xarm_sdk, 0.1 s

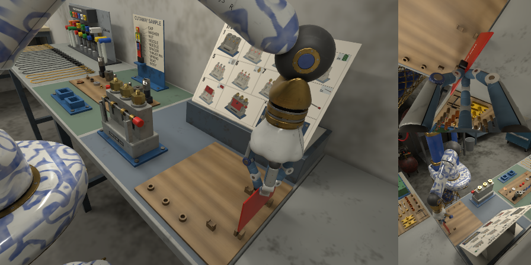R 434 -345 922, 0 0 -100, -1 -100 0, 0, tips 0 -8 146, 6 5 145, -4 5 146. Base. Camera 110 -453 1237, 63 56 -54, 69 -72 7
arm.set_servo_cartesian([434.5, -345.2, 921.9, 179.9, -0.3, -0.6])
arm.set_gripper_position(0)
arm.move_thumb(0.0, -7.8, 146.2)
arm.move_index(6.3, 5.3, 144.6)
arm.move_middle(-4.1, 5.2, 145.8)
base.move(0.0, 0.0, 0.0)

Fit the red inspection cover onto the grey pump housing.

arm.set_servo_cartesian([430.1, -330.3, 965.7, 179.9, -0.3, 4.4])
arm.set_gripper_position(126)
arm.move_thumb(0.0, 14.5, 132.6)
arm.move_index(-16.8, -9.4, 125.7)
arm.move_middle(19.1, -11.3, 124.8)
base.move(0.0, 0.1, 0.0)
